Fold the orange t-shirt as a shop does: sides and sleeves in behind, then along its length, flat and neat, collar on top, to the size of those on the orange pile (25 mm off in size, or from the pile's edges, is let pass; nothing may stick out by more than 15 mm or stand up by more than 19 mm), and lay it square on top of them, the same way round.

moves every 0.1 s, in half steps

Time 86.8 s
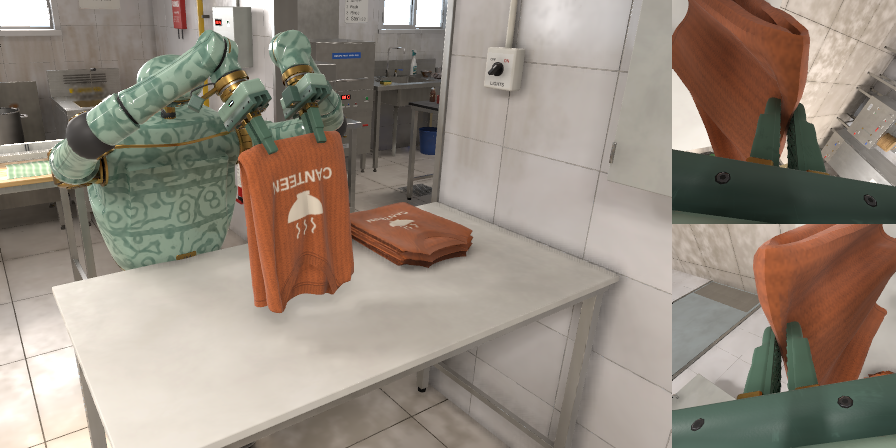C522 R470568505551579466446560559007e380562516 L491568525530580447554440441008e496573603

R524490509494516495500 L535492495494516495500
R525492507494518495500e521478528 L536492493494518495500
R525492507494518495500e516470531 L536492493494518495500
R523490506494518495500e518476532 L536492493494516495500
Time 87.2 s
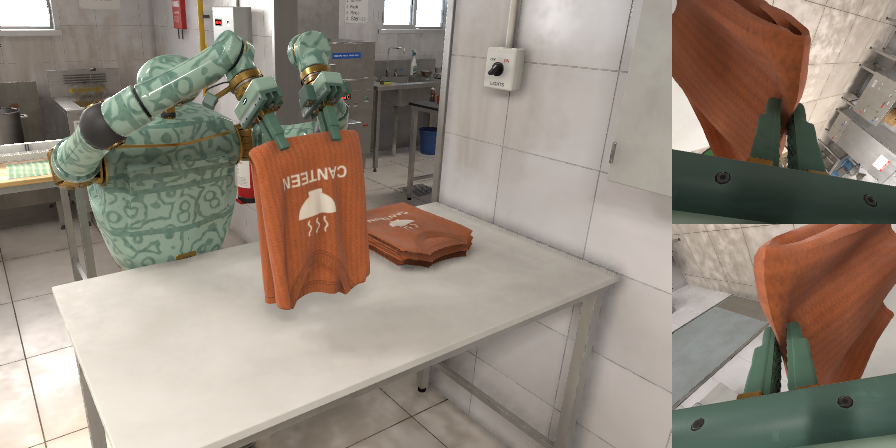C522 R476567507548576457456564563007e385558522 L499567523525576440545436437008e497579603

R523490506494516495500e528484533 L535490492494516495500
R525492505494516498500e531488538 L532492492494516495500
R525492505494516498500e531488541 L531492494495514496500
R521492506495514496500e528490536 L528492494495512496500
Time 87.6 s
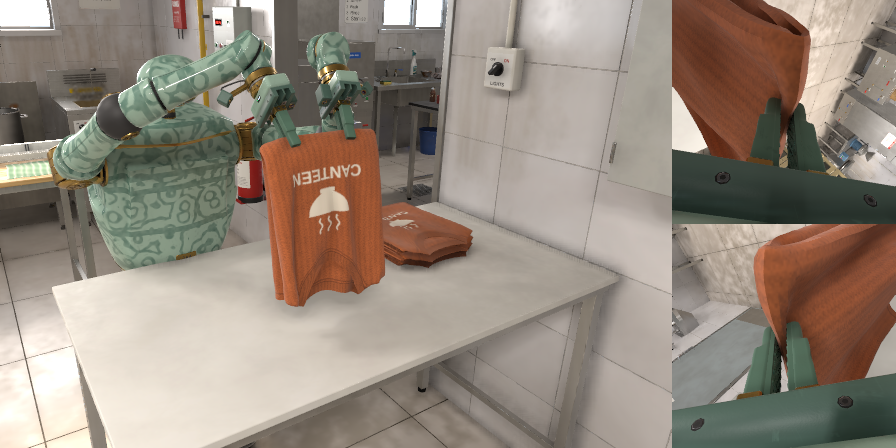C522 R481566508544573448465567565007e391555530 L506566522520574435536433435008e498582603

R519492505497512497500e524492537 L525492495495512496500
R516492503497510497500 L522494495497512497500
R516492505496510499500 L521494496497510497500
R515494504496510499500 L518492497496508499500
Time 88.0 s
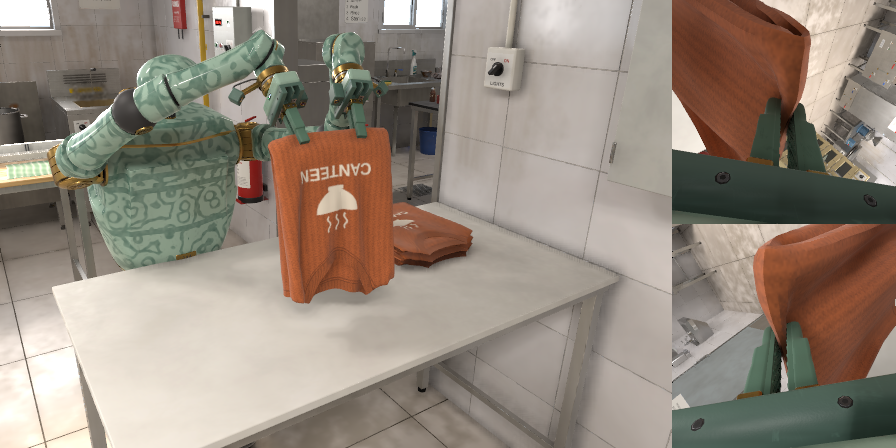C522 R485564508541571443471569566007e396554538 L511565520515572432529431434008e497582603

R512496504497508497500 L515494497496506499500
R509496502498506499500 L513496497498506499500
R506496502498504499500 L510496498498504499500
R505494504498504499500 L507496498498504499500
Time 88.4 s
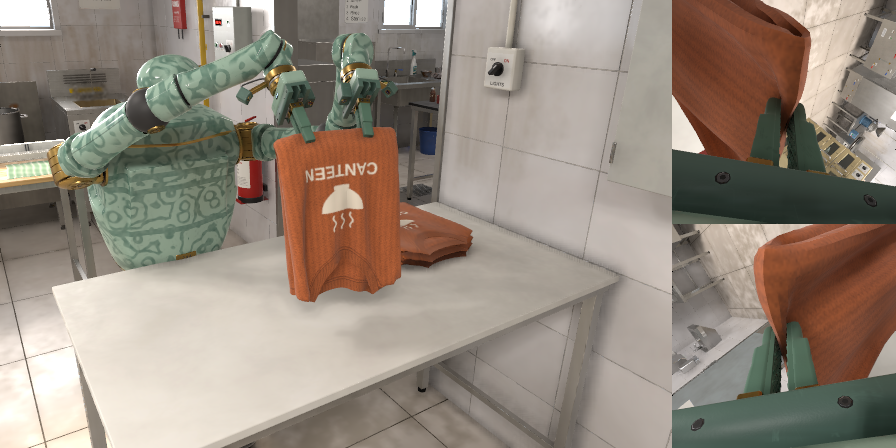C522 R488564509539570440474570566007e400555543 L514564519512571430526430433008e497581602

R503496503 L504496501
L502496501
R500498500
hold
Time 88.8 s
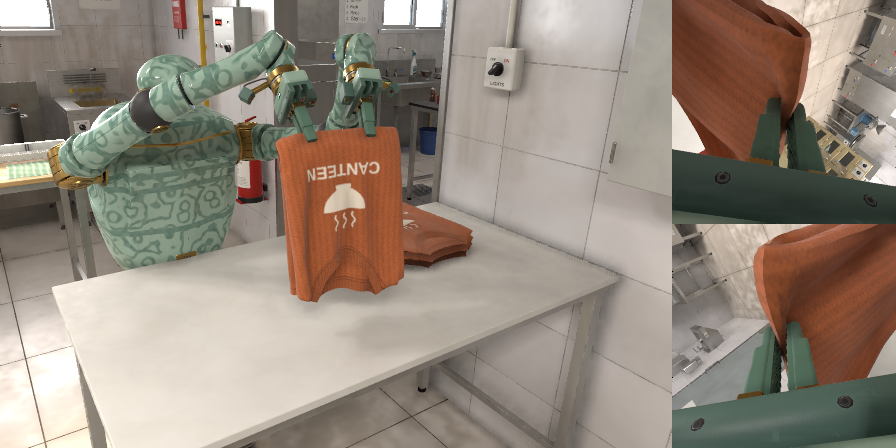C522 R488564509538570440475571566007e401555545 L515564519512570430525430433008e497581602

hold
hold
hold
hold
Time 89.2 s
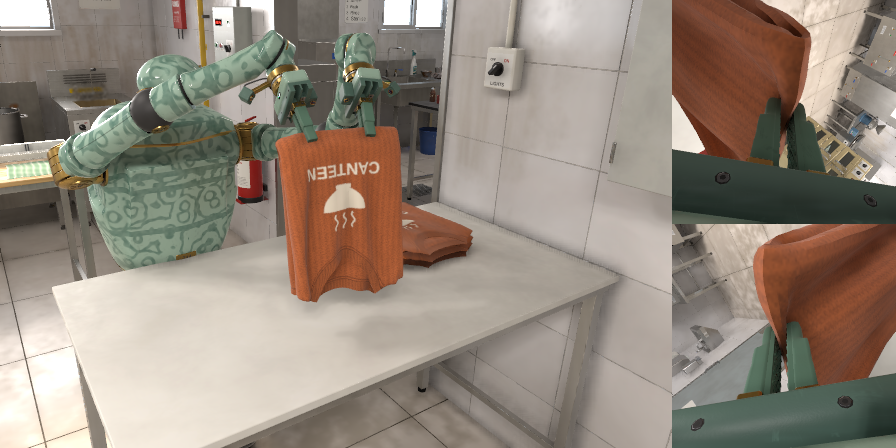C522 R488564509538570440475571566007e401555546 L515564519512570430525430433008e497581602

hold
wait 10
B500503501
B500511505
B500521510
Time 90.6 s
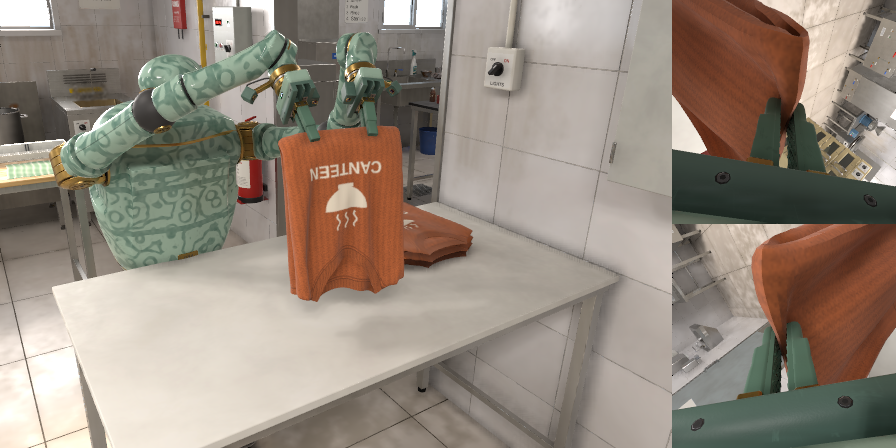C522 R491564511539570440475571566007e403555547 L518564521513571430525430434008e498581604

B501531514
R502498507499502502500 B501540518
B501547521
B500553524
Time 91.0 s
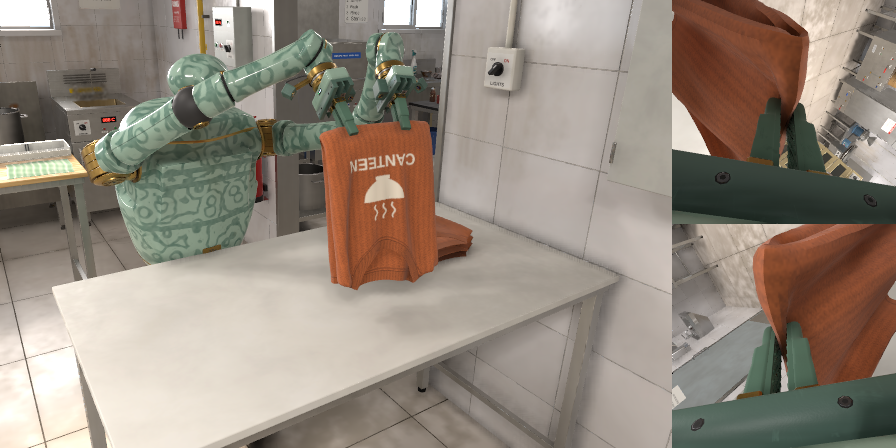C522 R512564529541570442471571565007e420555559 L538564540516570431529430435008e512581620

B500557526
R499498502 B500560528
B500560528
B500559527
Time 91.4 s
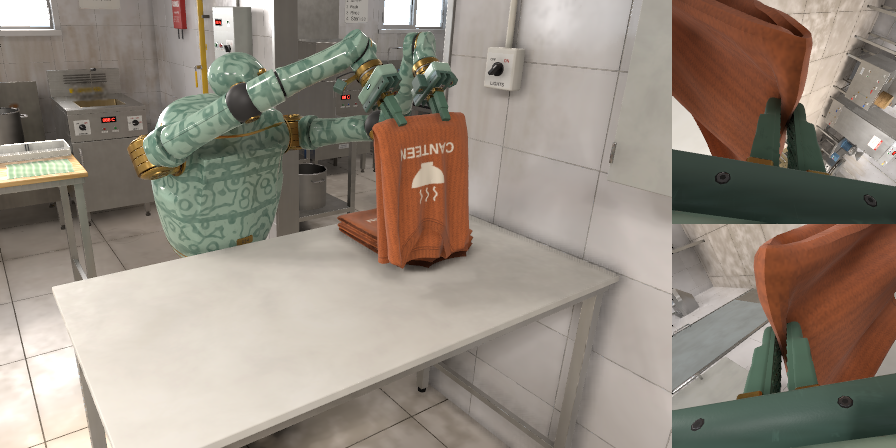C522 R540564556546570445466571562007e445555578 L565564570522570432534430438008e532581646

B500558526
B500552524
B501547522
B501538518
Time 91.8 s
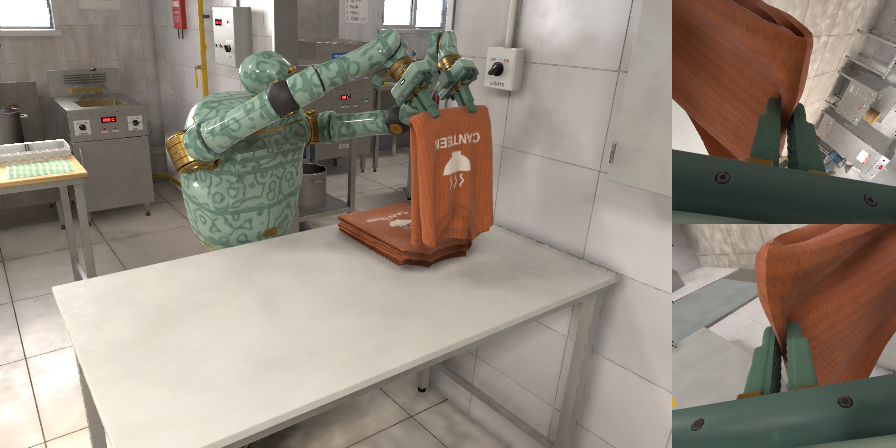C522 R561564582549570448462571559007e467555597 L586564597526570434539430440008e548581672

B501530514
B500520509
B500510504
hold
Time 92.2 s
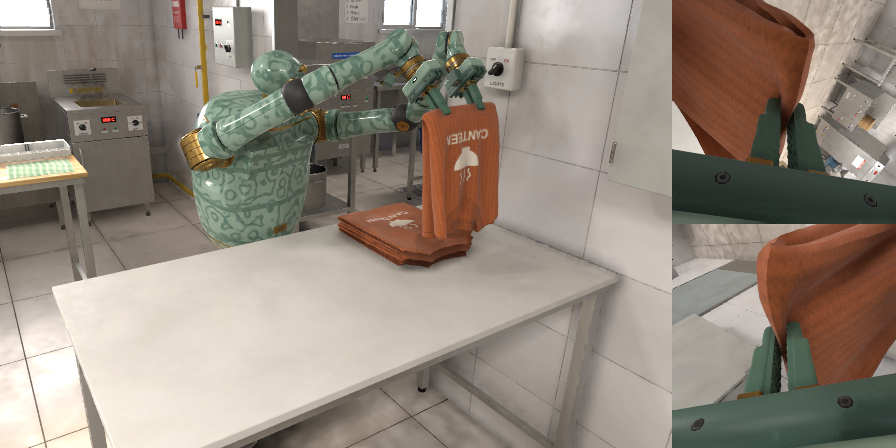C522 R568564590550570449461571559007e475555606 L592564606528570435540430441008e555581682

hold
hold
hold
hold
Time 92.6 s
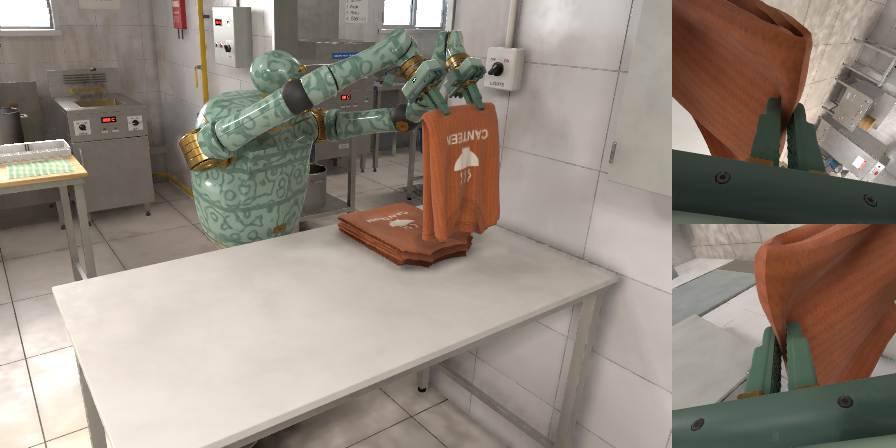C522 R568564590551570450461571559007e475555606 L592564606528570435540430441008e555581682

L497498500
hold
hold
hold
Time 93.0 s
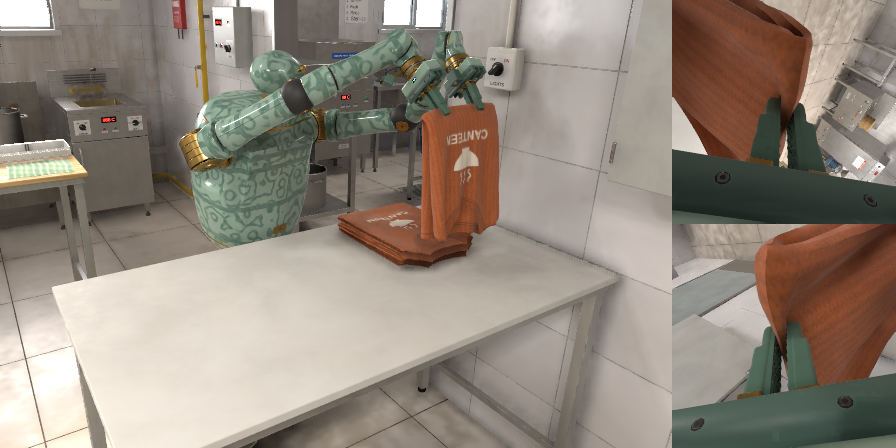C522 R568564590551570450461571559007e475555606 L592564605528570435540430441008e555581682

hold
hold
hold
hold
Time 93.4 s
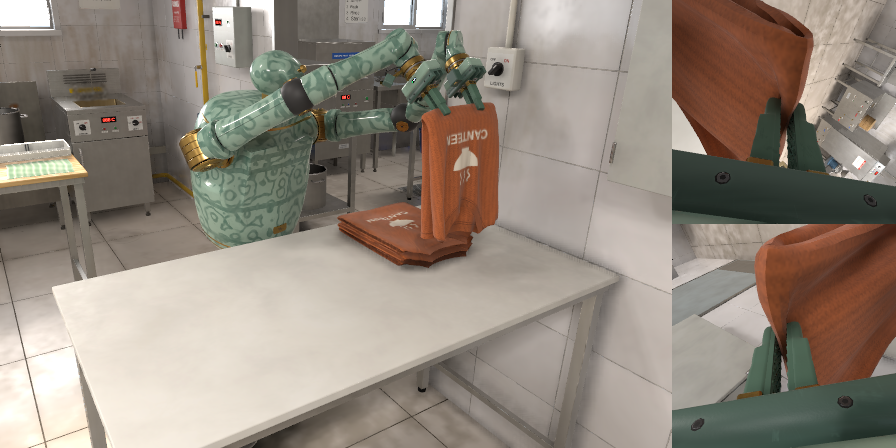C522 R568564590551570450461571559007e475555606 L592564605528570435540430441008e555581682

hold
hold
hold
hold
hold
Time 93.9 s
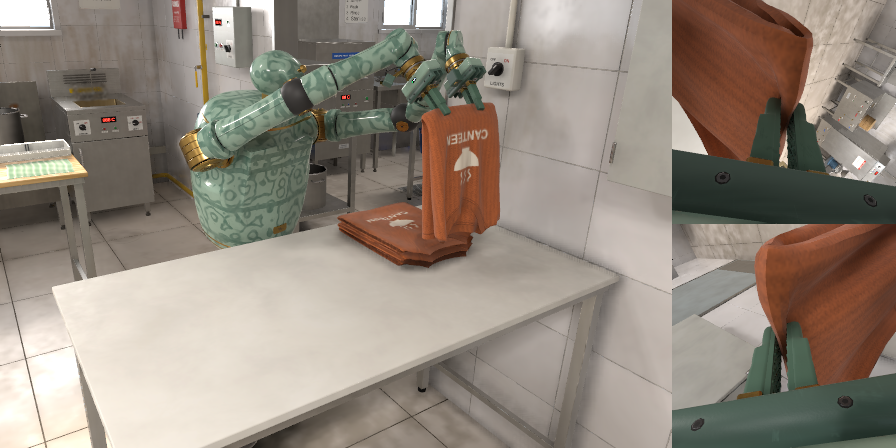C522 R568564590551570450461571559007e475555606 L592564605528570435540430441008e555581682

hold
hold
hold
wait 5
R498500499498500499500 L501500498498500499500
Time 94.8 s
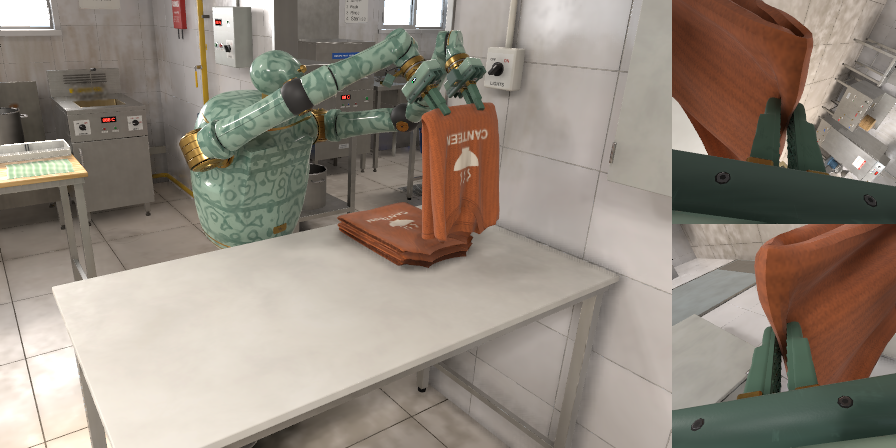C522 R568564590551570450461571559007e475555606 L592564605528570435540430441008e555581682

R501504496497502497500 L503502497497502497500
R505508491495502496500 L505506494495502496500
R508512491494500498500 L506512492494500498500
R508516491494500498500 L508516491493500497500
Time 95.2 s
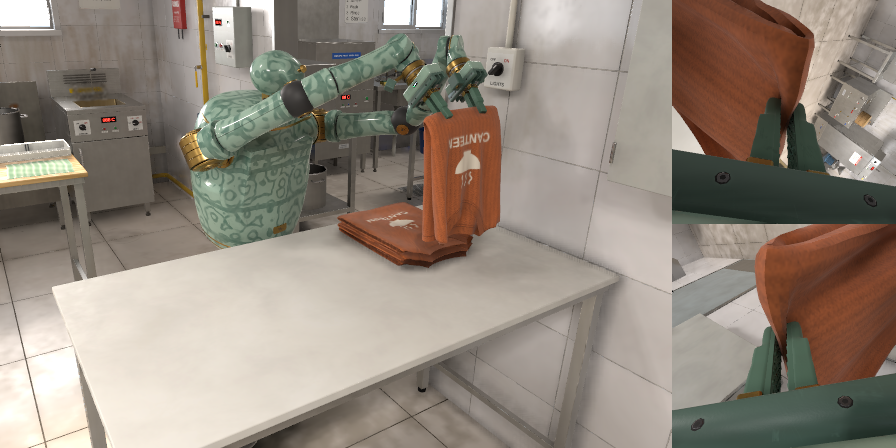C522 R569566588551567447462573557007e475556603 L593566604529568432538427443008e555584682

R508520491494500495500e495502478 L508518491494500495500
R505524491494500495500e494502472 L509524492494500495500
R503528493495500496500 L506528492495500496500
R503532497 L504532498497500497500
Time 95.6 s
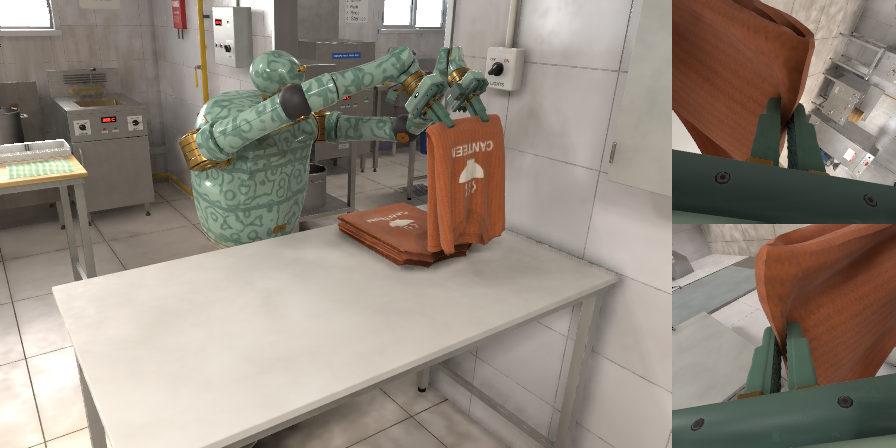C522 R571572586553564445465576554007e475558598 L595572602530564430536424446008e556590683

R499536502 L499536504
R494536511 L494536511500500500500
R490536515502500501500 L490536515502500501500
R486534520503500503500 L488534518503500503500
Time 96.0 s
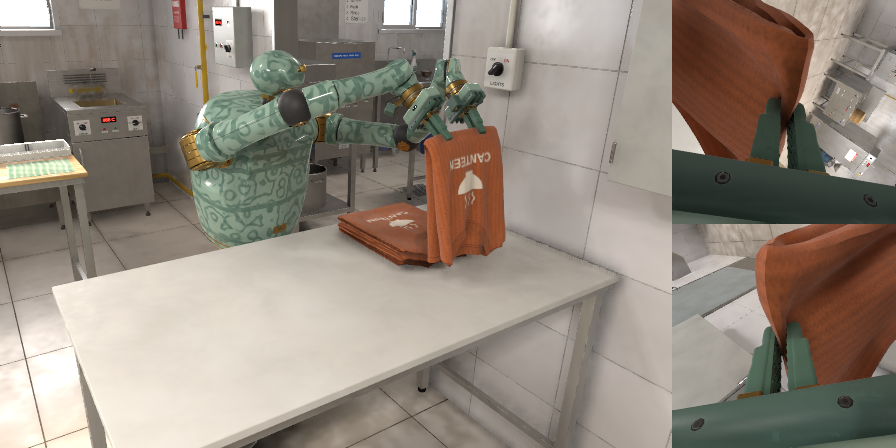C522 R570580588553565445464576554007e474560594 L594580604530564430536424446008e558597686

R486530520503500503500 L488530521503500503500
R484526523503500503500 L484528523504500501500
R483524525503500503500 L481526526504500501500
R480524528505500504500 L482524529505500504500
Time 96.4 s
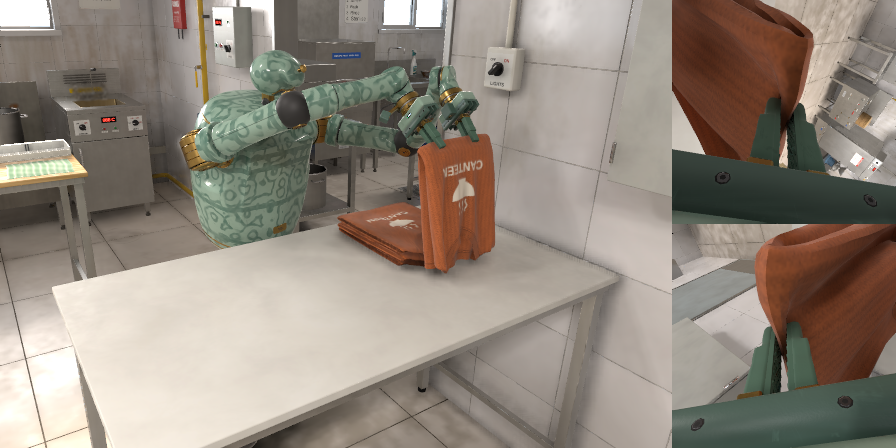C522 R567586593552567447463574556007e474561591 L591586609530567432537426444008e559603691

R479524529505500504500 L480524530506500505500
R479522529505500504500 L479522529
R478522531505500504500 L478522531505500504500
R478522531505500504500 L478522531506502505500
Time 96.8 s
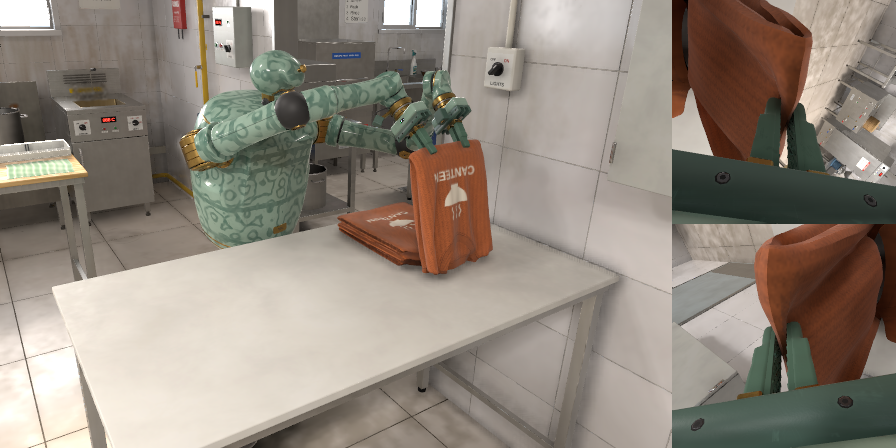C522 R563591599550570449461571559007e473561590 L586591615528570434539429442008e560606698

R479522532505500504500 L479522532507502503500
R480522530506502502500 L480522530506500502500
R480524528506500502500 L480522528505500504500
R480524528505500504500 L480524528505500504500e501514524
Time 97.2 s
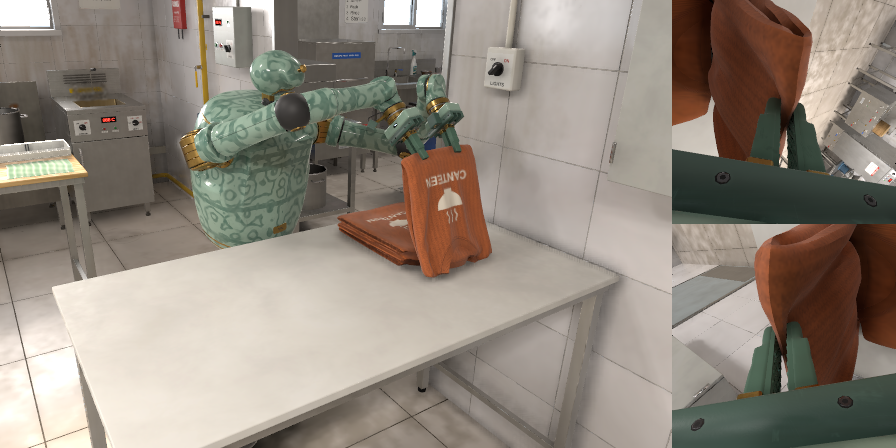C522 R559596605549573452459568561007e473562589 L582596621526573437541432439008e561608704

R480524528505500504500 L480524528505500504500e501514524
R482524529505500504500 L482522529505500504500e501510527
R480524528505500504500 L482524529506500502500
R480522528505500504500 L480524528506500502500
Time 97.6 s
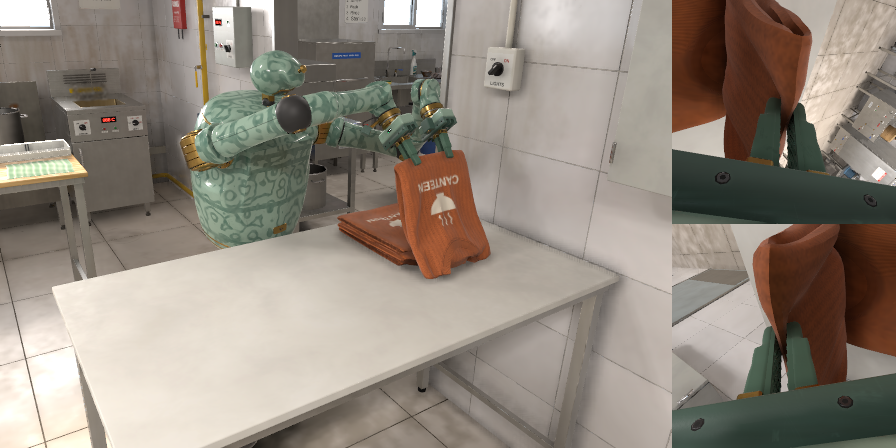C522 R555602611547576454458565563007e474564589 L579601627525576439542435437008e561611710

R480522528506500502500 L480524528506500505500
R480524528506500502500 L483522527506500505500
R480524528506500505500 L483522527505502504500
R482524529506500505500 L480524528505502504500
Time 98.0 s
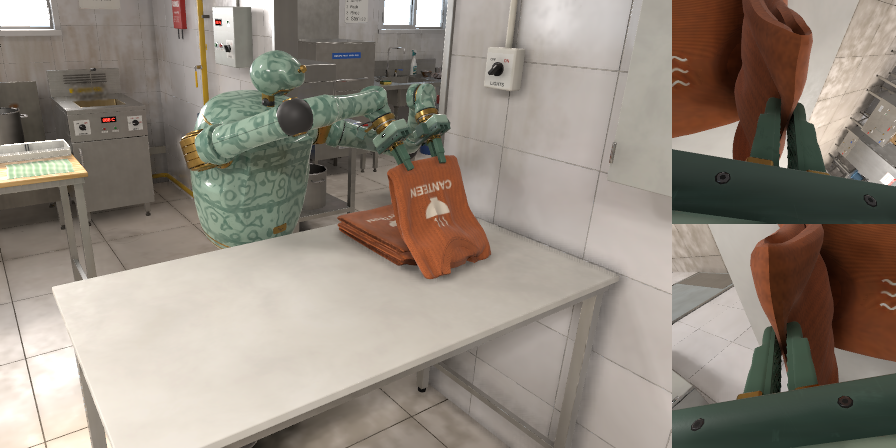C522 R551607616545579458456561566007e474565588 L575607632522578442544439434008e561613717

R482524529505500504500 L480524528506500502500
R480524528505500504500 L480524528506500502500
R480522528505500504500 L482522529505500504500
R481522526505500504500 L483522527505500504500
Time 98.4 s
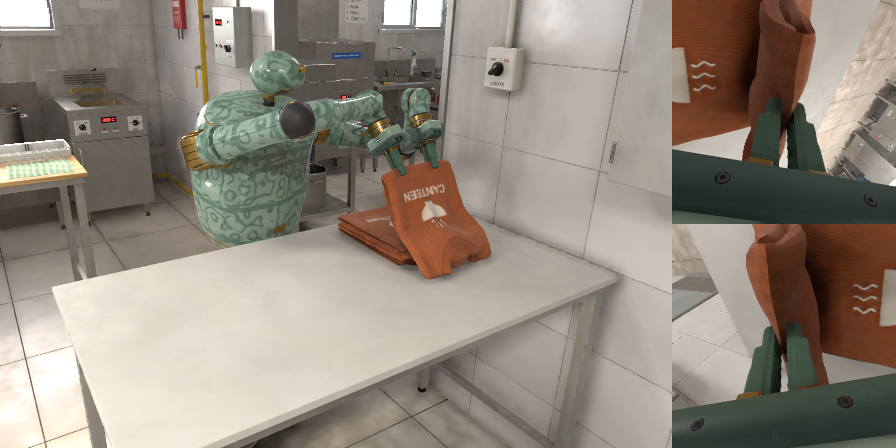C522 R547612622543581460455558568007e475567589 L571612638520581445545442432008e560614723

R483522525505500504500 L483522525506500505500
R485518521505500504500 L485518521e495506516
R488516518506500502500 L485516519504500501500
R487512516 L489512517504500501500
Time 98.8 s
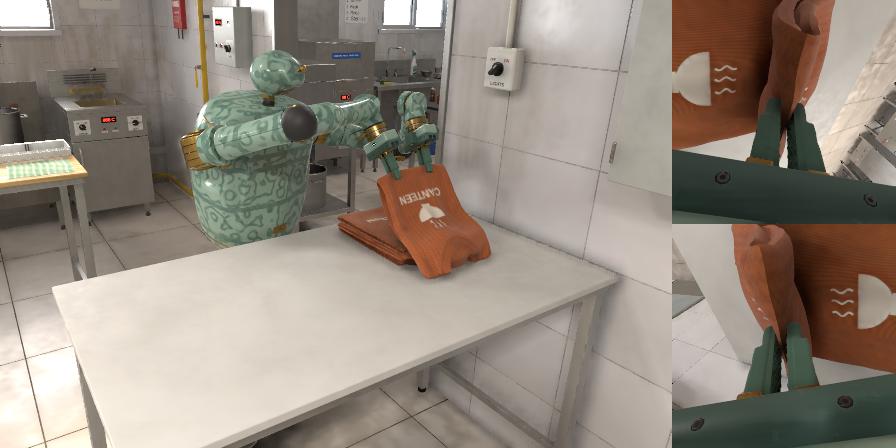C522 R544616627541583463453554570007e476569590 L568616643519583447546445430008e558615728

R490510512502500501500 L491510514503500503500
R492508509502500501500 L492508509
R495506506 L495504506502500501500
R496500505 L497500503
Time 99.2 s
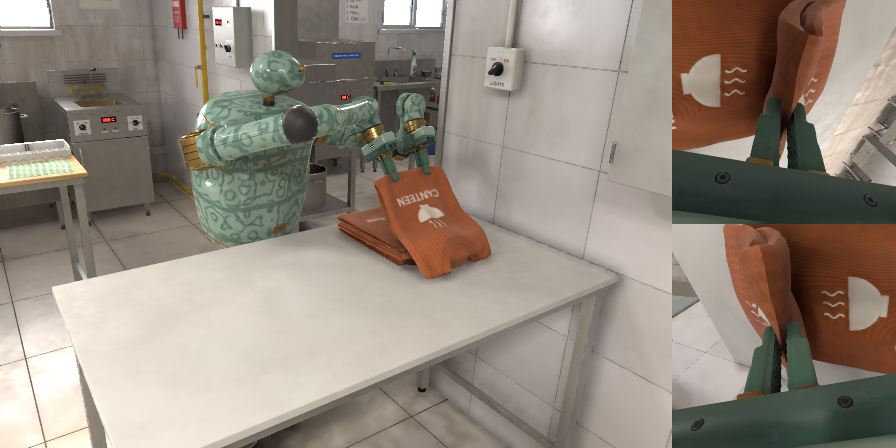C522 R543618628541584464453553570007e477571590 L567618644518584448547447430008e558616730

hold
R499498502
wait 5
R496500502502500501500 L497502503502500501500
R495502503 L495504506
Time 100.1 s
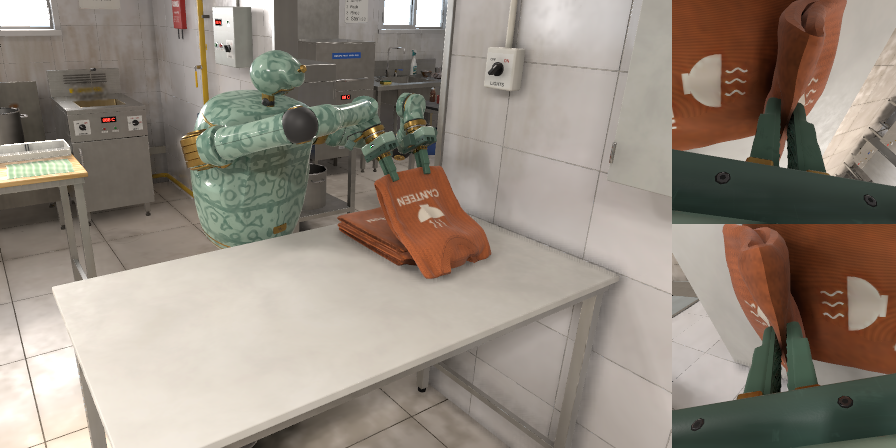C522 R543618628541584464453553571007e477571590 L567618644518584449547447430008e558615730

R494506508503502503500 L492506509503502503500
R490510512 L490508512
R487512516503500503500 L489514517504500501500
R488514518503500503500 L488516518504500501500
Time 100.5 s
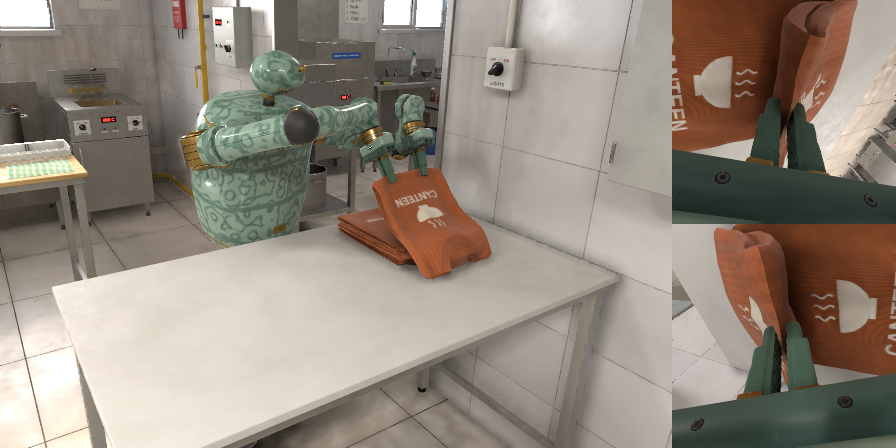C522 R541620631539585465453551572007e478572590 L565620647516585450547449428008e557615733

R485518521505500504500 L485518521505500504500
R481522526505500504500 L483520525505500504500
R480524528506500502500 L480524528506500502500
R480524528506500502500 L477524528506500502500
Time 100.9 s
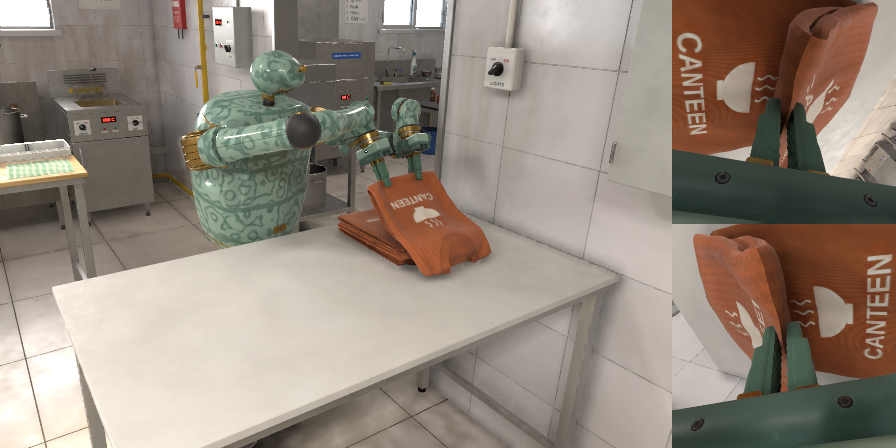C522 R538624635537587468452548574007e479575591 L562625652515587453548452427008e556616738

R480524528506500505500 L479524529506500505500
R479524529506500505500 L482524529506500505500
R479524529506500505500e509528505 L480524528506500505500e487506526
R480524528506500502500e511540506 L480524528507500503500
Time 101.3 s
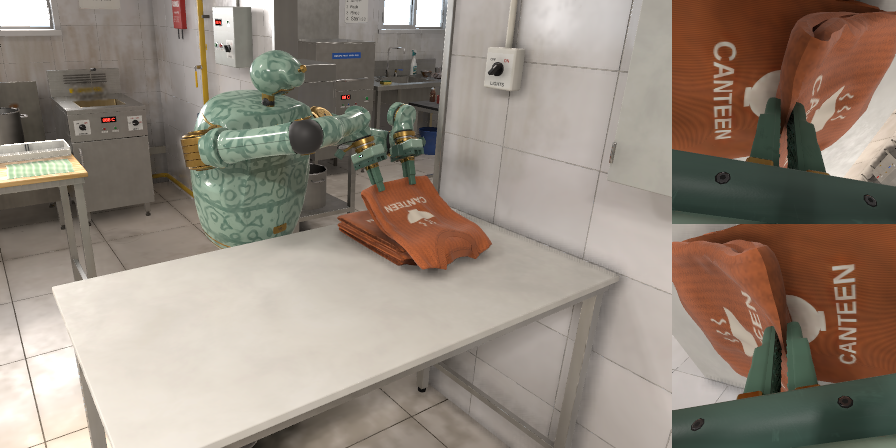C522 R534630641534590472450543575007e480579593 L558630657512589457550457425008e553616745

R480524528506500502500e509540505 L480524528507500503500
R480526528506500505500e508538506 L480524528506500505500
R480524528506500505500e508536509 L480524528505500504500
R480524528505500504500e506538508 L479524529506500502500
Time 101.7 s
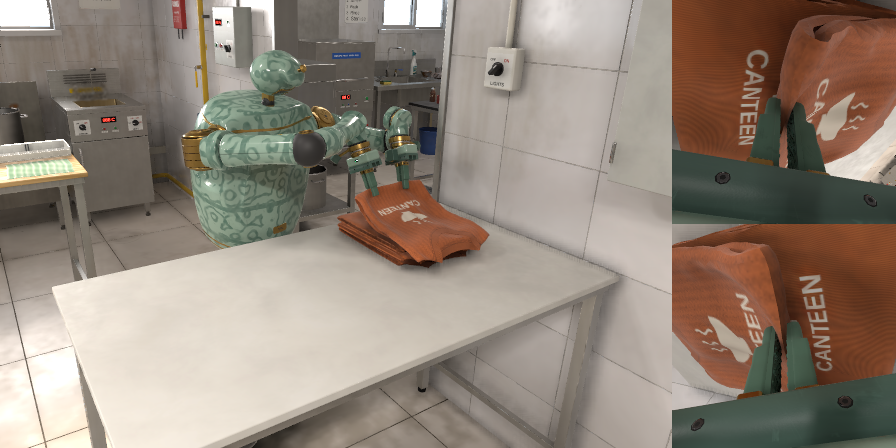C522 R530635647532592476449538577007e482587594 L554635663510591460551461423008e550616750

R479526529506500502500e507538511 L479526529507500503500
R479526529506500502500e506538512 L482524529506500505500
R480524528506500505500e504536511 L482524529506502505500
R481522526506500505500e503534513 L481522526506502505500
